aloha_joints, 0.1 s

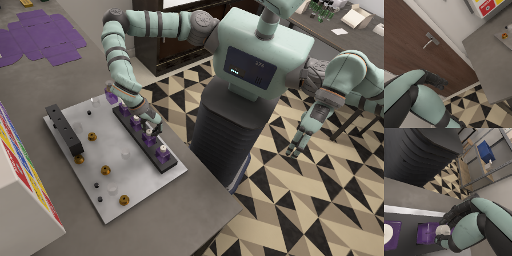R joints 85 72 -75 104 140 -78 -54, 473 -192 91, 16 -9 -98, -45 88 -15, 14, tips 13 25 104, 20 51 105, 5 52 106. L joints 98 92 -45 134 127 -110 104, 413 227 311, 0 0 -100, -100 0 0, 81, tips 13 10 103, 18 -89 104, 3 -90 105. Torso joints 185. Base. Camera 905 119 784, -60 -22 -77, -49 86 14
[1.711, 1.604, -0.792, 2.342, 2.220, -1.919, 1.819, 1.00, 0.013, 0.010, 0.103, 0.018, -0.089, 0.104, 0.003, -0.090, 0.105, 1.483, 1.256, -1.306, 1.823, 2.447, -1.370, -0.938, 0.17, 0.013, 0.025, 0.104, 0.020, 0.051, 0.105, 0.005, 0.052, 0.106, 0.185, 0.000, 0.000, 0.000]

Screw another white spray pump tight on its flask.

[1.710, 1.602, -0.793, 2.341, 2.219, -1.920, 1.819, 1.00, 0.013, 0.010, 0.103, 0.018, -0.089, 0.104, 0.003, -0.090, 0.105, 1.525, 1.345, -1.388, 1.961, 2.181, -1.069, -0.494, 0.00, 0.014, 0.039, 0.100, 0.019, 0.045, 0.103, 0.005, 0.044, 0.103, 0.185, 0.000, 0.000, 0.000]
